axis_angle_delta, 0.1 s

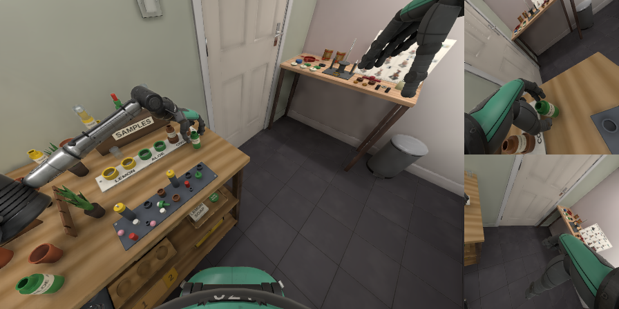R 425 -275 349, 0 -1 -100, 100 0 0, 96, tips 15 -12 123, 21 106 124, 4 106 125, -13 107 122, -28 104 102. L 582 146 61, 0 0 -100, -80 60 0, 46, tips 15 -17 124, 24 -77 125, 6 -77 125, -10 -41 66, -22 -39 60. Base. Head 0 42. Camera 133 0 462, 66 0 -75, 0 -100 0

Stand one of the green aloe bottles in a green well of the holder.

right position: 0.0 0.0 0.0
left position: 0.0 0.0 -0.1; gripper: 4.5; thumb: 0.0 0.0 0.0; index: 0.0 0.0 0.0; middle: 0.0 0.0 0.0; ring: 0.0 0.0 0.0; little: 0.0 0.0 -0.1
base: 0.0 0.0 0.0
